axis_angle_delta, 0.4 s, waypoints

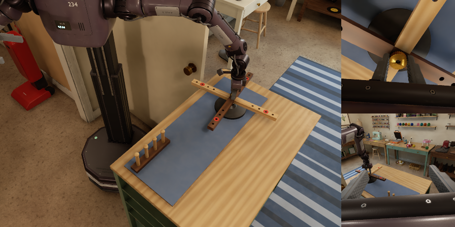R 444 -54 591, -3 100 -7, 100 3 5, 110. L 48 724 107, 0 1 -100, -100 5 0, 30. Base. Camera 1090 529 1087, -66 -8 -74, -12 99 0

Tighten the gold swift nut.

right position: 0.0 0.0 0.0; rotation: 0.78 -0.63 0.05 0.1
left position: 0.0 0.0 0.0; rotation: -0.01 0.01 -1.00 9.4; gripper: 4.0
base: 0.0 0.0 0.0
